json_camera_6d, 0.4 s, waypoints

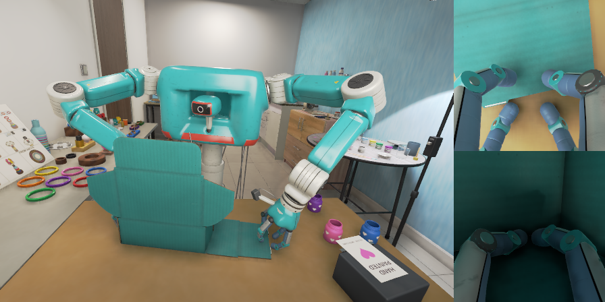R -271 213 581, 4 99 -11, -75 -4 -66, 13, tips 0 -12 122, 12 0 122, 0 14 123, -14 0 122. L 118 241 578, -34 83 44, -42 -55 72, 36, tips 0 25 123, 25 0 123, 0 -25 123, -25 0 123. Base. Camera 425, 6 -94 -32
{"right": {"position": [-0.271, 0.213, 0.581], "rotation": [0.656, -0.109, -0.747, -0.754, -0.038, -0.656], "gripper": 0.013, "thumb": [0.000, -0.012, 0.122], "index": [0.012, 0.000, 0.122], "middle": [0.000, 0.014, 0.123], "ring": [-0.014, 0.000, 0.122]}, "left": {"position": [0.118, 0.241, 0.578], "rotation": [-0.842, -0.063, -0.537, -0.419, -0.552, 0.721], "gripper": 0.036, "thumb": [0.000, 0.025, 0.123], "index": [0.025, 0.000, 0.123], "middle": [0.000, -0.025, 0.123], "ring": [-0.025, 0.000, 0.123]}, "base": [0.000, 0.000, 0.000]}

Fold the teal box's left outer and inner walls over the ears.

{"right": {"position": [-0.273, 0.223, 0.585], "rotation": [0.658, -0.113, -0.745, -0.752, -0.046, -0.657], "gripper": 0.000, "thumb": [0.000, -0.005, 0.119], "index": [0.001, 0.000, 0.116], "middle": [0.000, 0.001, 0.116], "ring": [-0.002, 0.000, 0.117]}, "left": {"position": [0.108, 0.240, 0.582], "rotation": [-0.861, -0.151, -0.485, -0.360, -0.492, 0.793], "gripper": 0.037, "thumb": [0.000, 0.025, 0.123], "index": [0.026, 0.000, 0.123], "middle": [0.000, -0.026, 0.123], "ring": [-0.025, 0.000, 0.123]}, "base": [0.000, 0.000, 0.000]}
